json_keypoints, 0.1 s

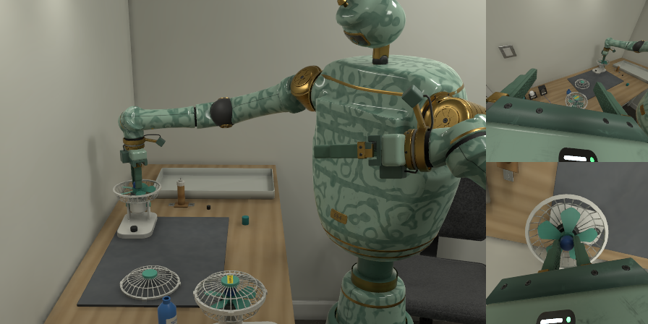R 421 -654 952, 0 0 -100, 11 99 0, 25. L 434 287 1307, 46 -87 -17, -88 -41 -24, 110. Camera 1042 944 1579, -51 -80 -31, -84 54 0
{"right": {"points": [421.5, -654.0, 1072.2, 418.6, -676.0, 952.1, 423.5, -631.3, 952.2]}, "left": {"points": [378.8, 392.1, 1327.1, 376.6, 260.5, 1291.0, 490.8, 314.3, 1322.2]}}

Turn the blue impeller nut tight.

{"right": {"points": [421.2, -654.9, 1068.8, 410.7, -670.9, 948.8, 432.9, -638.8, 948.9]}, "left": {"points": [379.6, 390.7, 1327.3, 377.6, 259.1, 1291.0, 491.7, 313.0, 1322.2]}}
